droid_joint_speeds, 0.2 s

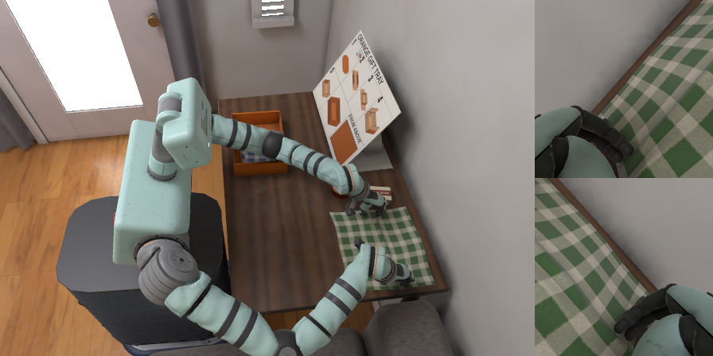R joints 68 45 -35 87 66 -90 66, 685 -199 12, 0 0 -100, 100 4 0, 32, tips 13 19 103, 17 62 105, 3 65 104. L joints 77 19 -38 76 53 -103 83, 678 22 12, 1 0 -100, -100 -2 -1, 32, tips 13 -19 104, 17 -62 105, 3 -65 105. Torso joints 112. Base. Camera 315 -612 1063, 4 61 -79, 100 -8 -1

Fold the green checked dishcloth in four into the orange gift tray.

[0.00, 0.00, 0.00, 0.01, 0.00, -0.01, 0.01, 0.91, 0.007, 0.035, -0.015, 0.002, -0.029, -0.009, 0.000, -0.021, -0.004, 0.00, 0.00, 0.01, 0.02, 0.01, -0.03, 0.01, 0.95, 0.006, -0.034, -0.008, 0.002, 0.031, -0.006, 0.000, 0.026, -0.001, 0.000, 0.000, 0.000, 0.00]
